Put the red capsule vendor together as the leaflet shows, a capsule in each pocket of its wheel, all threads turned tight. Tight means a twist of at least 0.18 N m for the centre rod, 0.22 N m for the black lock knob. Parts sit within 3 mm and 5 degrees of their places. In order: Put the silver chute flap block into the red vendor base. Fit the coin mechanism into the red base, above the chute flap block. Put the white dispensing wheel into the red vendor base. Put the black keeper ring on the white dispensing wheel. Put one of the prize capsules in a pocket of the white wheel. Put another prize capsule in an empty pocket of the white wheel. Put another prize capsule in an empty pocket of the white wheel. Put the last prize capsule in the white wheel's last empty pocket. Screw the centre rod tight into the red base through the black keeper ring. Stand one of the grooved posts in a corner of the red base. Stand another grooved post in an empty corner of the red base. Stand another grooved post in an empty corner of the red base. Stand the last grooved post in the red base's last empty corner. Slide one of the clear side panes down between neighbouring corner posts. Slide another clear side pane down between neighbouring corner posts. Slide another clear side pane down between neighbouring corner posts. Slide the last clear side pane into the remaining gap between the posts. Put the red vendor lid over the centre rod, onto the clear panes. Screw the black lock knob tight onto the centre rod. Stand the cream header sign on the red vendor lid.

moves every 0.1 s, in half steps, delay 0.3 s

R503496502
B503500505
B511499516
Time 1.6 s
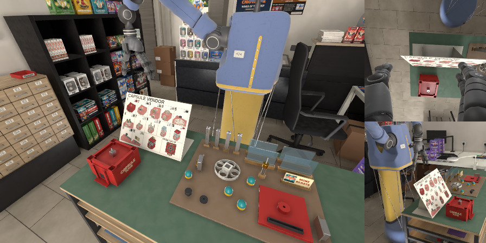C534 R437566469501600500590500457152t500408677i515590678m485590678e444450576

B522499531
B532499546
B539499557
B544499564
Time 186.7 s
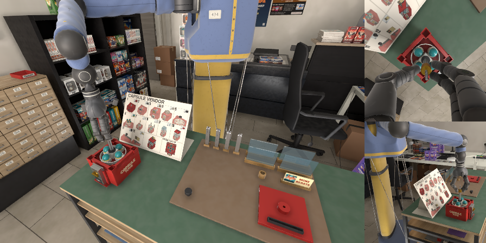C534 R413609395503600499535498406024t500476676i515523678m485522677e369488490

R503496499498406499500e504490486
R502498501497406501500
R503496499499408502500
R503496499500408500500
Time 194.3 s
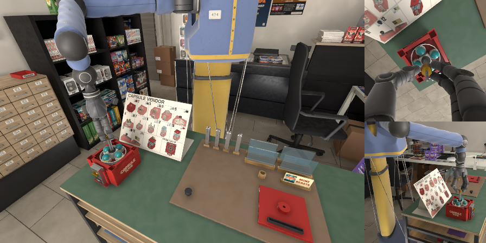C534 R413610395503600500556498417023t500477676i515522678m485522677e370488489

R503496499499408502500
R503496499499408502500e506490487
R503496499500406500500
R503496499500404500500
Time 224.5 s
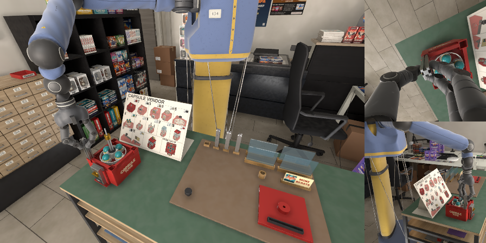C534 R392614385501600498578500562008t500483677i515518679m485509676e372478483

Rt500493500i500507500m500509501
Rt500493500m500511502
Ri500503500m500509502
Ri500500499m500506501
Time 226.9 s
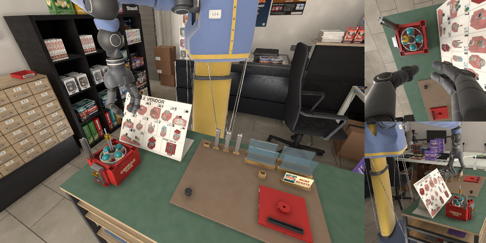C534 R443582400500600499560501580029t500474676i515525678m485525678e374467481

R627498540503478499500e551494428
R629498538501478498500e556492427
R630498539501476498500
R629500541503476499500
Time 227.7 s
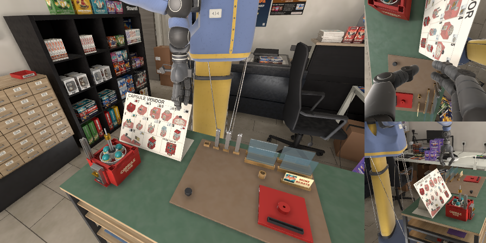C534 R498583417499600501529500596029t500474676i515525678m485525678e400462447

R607550534501480498500
R593568531500482500500
R575584524500486500500
R557592519501490498500e560574468
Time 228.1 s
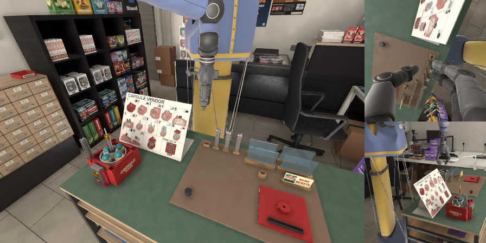C534 R524589424499600501514499599029t500474676i515525678m485525678e423463427

R537592513499492497500
R522580510
R509562508498498499500
R503540502
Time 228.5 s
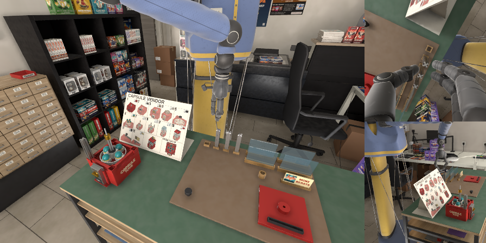C534 R540608429498600502503498600029t500474676i515526678m485525678e443477415

R502524501
R502512501
hold
hold
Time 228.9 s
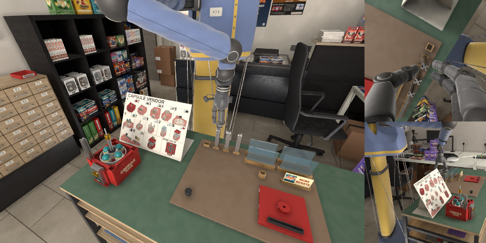C534 R542621429499600502502498600029t500474676i515526678m485525678e447488414

R501498503
hold
hold
hold
hold
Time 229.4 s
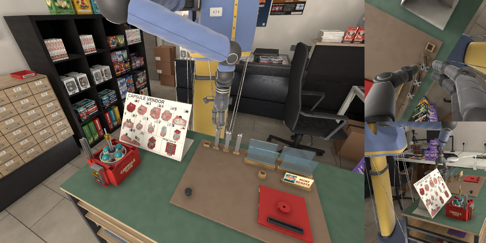C534 R542622429499600502502498600029t500474676i515526678m485525678e446490414

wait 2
R502516501
R502532501
R501540503
R501540503
R502532501498500499500
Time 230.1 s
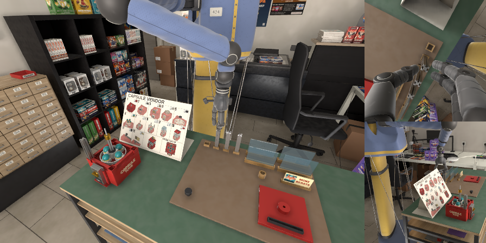C534 R542623429499600502502498600029t500474676i515526678m485525678e446491414

R502522504
R503512502
R503506502t500503500i500496500m500497500
R502502501t500511500i500488500m500489500
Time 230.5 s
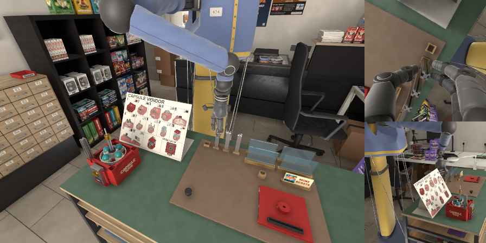C534 R541632429499600502502498600029t500474676i515526678m485525678e447498415

hold
Rt500507498i500495498m500495499
Rt500516493i500488495m500487495
Rt500525487i500482492m500479491
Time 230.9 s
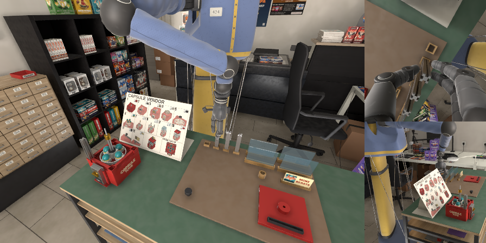C534 R542634429499600501502499600023t500477676i515522678m485522678e447499415

R503494502m500479491
R503480502t500522489i500489495m500476490
R502464501t500519491i500497499m500474490e494472498
R499446502t500517493m500478492e491460499
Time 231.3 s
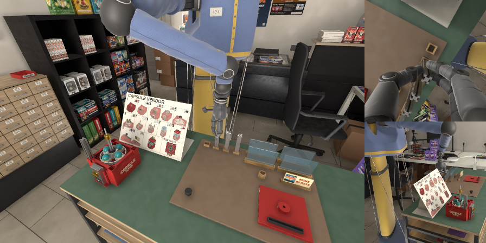C534 R541634429500600501502499600005t500486675i515507674m485519678e447500415

R499430502t500514494i500500501m500479492e483452500
R496412502t500512495i500501501m500479492e482438502
R492396502t500509496i500503502m500481493e472426505
R486384500502502501500t500508497i500504502m500482494
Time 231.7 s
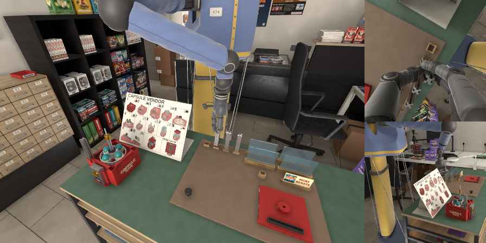C534 R541627429500600501502499600000t500488674i515500671m485521679e446494415

R477378499t500506497i500505502m500484494e458410520
R465378498t500506497e444406530
R452382496502502501500t500505498i500504501m500486495e431414542
R436394495t500505498m500484494e417426555
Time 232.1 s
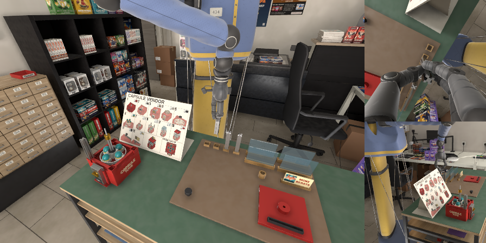C534 R539606429500600501502499600001t500488675i515502673m485521679e441479416

R420406494502502501500t500507497i500501500e405436569
R404424493t500508497i500499500m500483494
R392444492t500510496i500498500
R381464490502502501500i500498500e388492598
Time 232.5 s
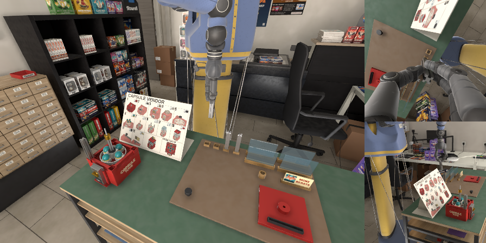C534 R528581428500600501504499600005t500486675i515507674m485519679e427459425

R377478490e392502603
R375488488501502503500e398512605
R374494490499502502500t500508497m500485494e408522609
R373498492499502502500i500501500e416524610
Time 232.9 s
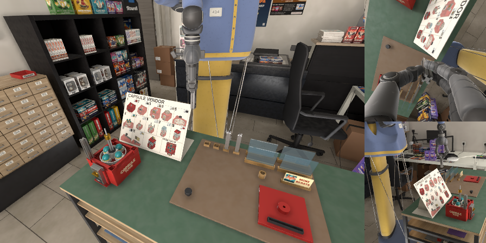C534 R504568426501600501505499600004t500485676i515506674m485519679e403452445

R373498492t500507498e424526610
R372498489501502503500i500502501e435524603
R372500489501504503500
R374500490m500486495
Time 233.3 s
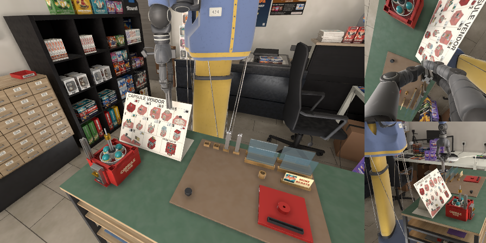C534 R476567424501600501506499600004t500485676i515505674m485519678e382456469

R374506490t500507497m500488495
R377516490i500501500m500488496e466528579
R381530490498502503500t500506498e473528569
R390548491i500502501e480532554
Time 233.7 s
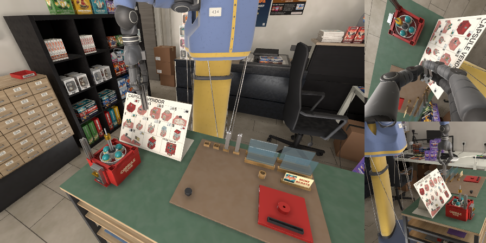C534 R447567421501600502508498600006t500485676i515507675m485518678e370462492

R401566494501502503500e487530537
R421584495i500501500e492530523
R440594496498502503500e495528511
R459592497e499524497
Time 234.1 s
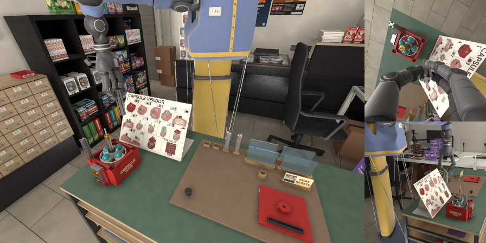C534 R421575419501600501508499600006t500484676i515508675m485518678e364468507

R477584499t500506498e501520491
R490570501e502520489
R497550501t500506497e501514491
R502530501e500506493
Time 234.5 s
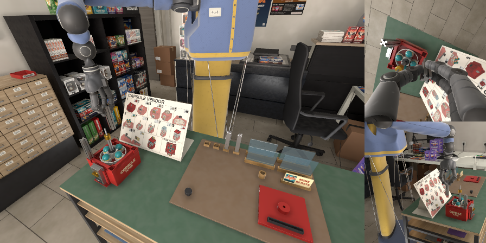C534 R406594418501600502510498599007t500484677i515509675m485518678e363473508

R503516502
R502506504t500508497i500499500m500487495
Rt500510496i500498499m500486494
R502496501i500497499m500485494
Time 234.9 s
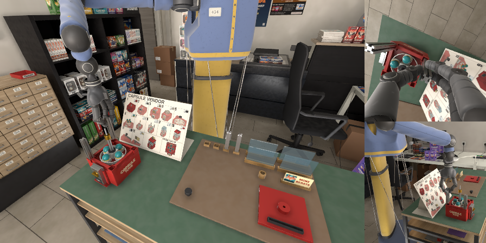C534 R405607417500600502510498600007t500484676i515509675m485518678e364476506

Rt500510496
hold
hold
hold
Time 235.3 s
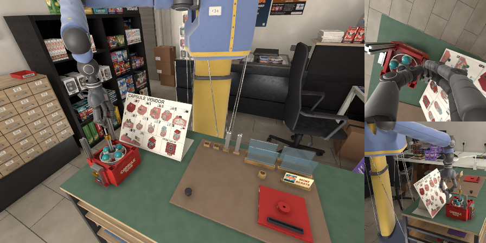C534 R405608417500600501510499600006t500484676i515507675m485518678e364476506

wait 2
R502496501500496500500t500509497i500501501m500486495
R503498499501492503500
R504500498502492504500
hold
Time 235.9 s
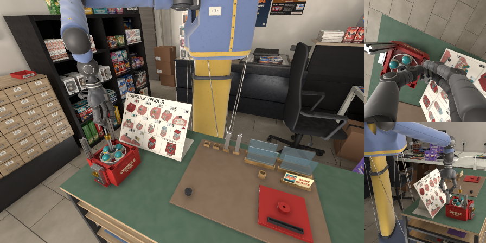C534 R405608417500600501509499600005t500484676i515506674m485518678e364476506

R502502501t500507497i500501500m500488495
R502506504t500506498
R502508504t500505498i500502501m500489496
R503506502
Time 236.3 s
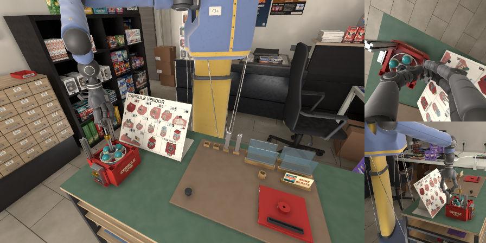C534 R405609417498600502505498600006t500484676i515507675m485518678e364476503

R503506502t500506498m500488496
R502508501
R502508501
R503506502
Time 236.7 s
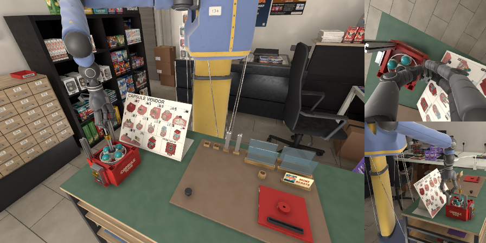C534 R405611417498600502505498600007t500484677i515508676m485518678e365477503

R502506504t500506498i500501500m500490496
Rt500505498
hold
Rt500506498m500489496
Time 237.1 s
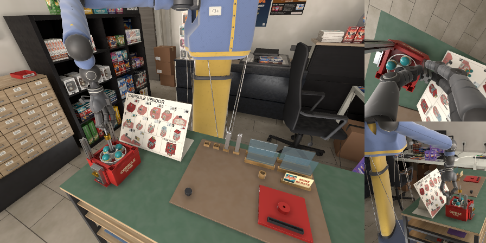C534 R405614417498600502505498600007t500483677i515509676m485517678e365477502

Ri500499500
Rt500504499m500493498
Rt500501500i500500499m500499500
Rt500499500i500502500m500501500
Rt500497500i500504500m500502500
Rt500496500i500505501m500503500
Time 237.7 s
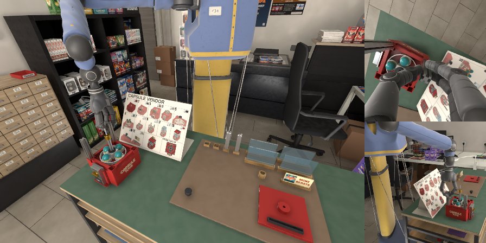C534 R405614417498600502505498600008t500483677i515509676m485518678e365478502

Rt500493500i500509501m500506500
Rt500493499i500511501m500507499
Ri500510501
Rt500498500m500501500
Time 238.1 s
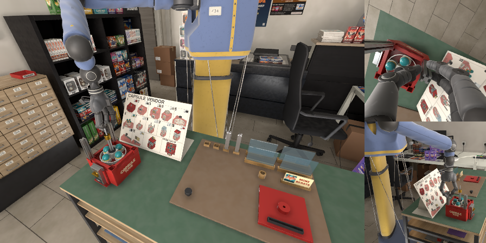C534 R405614417498600502505498600015t500480677i515513676m485521679e365478502

hold
R503492502
R503480502i500501501
R503468502
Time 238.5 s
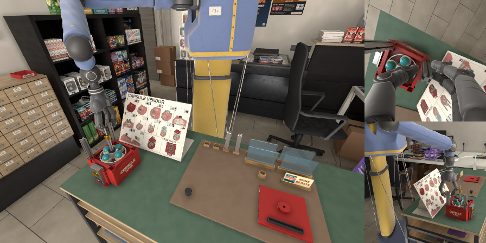C534 R405614417498600502505498600028t500474676i515523677m485526678e365478502

R502462504
R505456503
R511446502
R522438503e498484506
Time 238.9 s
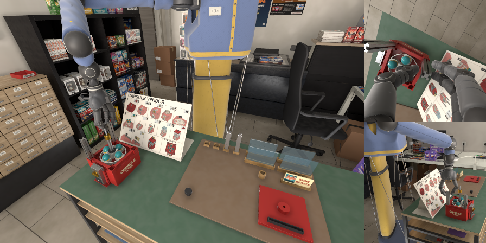C534 R405610417498600502505498600028t500474677i515525678m485525678e364477503

R541428503e500482500
R563426504t500499500i500501500e506480484
R586434505e507478471
R605448505501498498500e516478455
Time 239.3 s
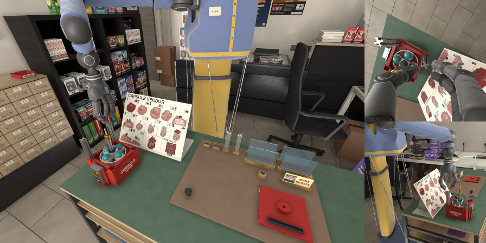C534 R408598417498600501505499600028t500474677i515525678m485525678e364475506

R618466507e523480441
R624478509e526486433
R627484508e531486425
R629492509e540486416
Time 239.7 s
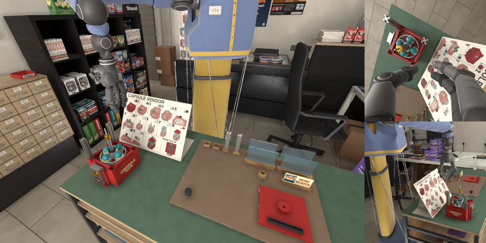C534 R427585418499600501504499600030t500473677i515525678m485525678e366469500

R629496509e544490414
R630496508499498497500e553490410
R630498508e559492409
R630498510e568496406
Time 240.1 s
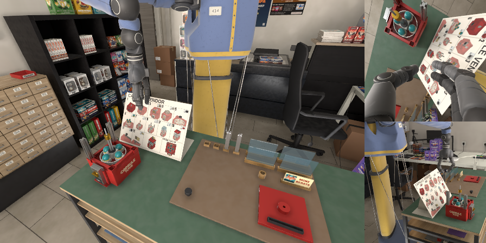C534 R455583419498600502504498600030t500473677i515525678m485525678e373466482

R630496510e575498406
R629496509e577498410
R629498509499498497500e585500413
R629500509e594502414
